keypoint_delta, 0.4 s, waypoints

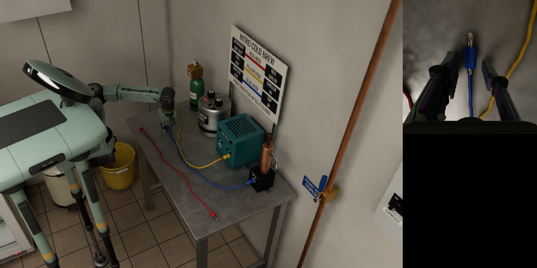R -175 1306 1503, -6 98 17, 94 0 34, 36. Base. Camera 1328, 0 67 74, 100 0 0

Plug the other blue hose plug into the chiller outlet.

R500500501526500510474500490 B500500500
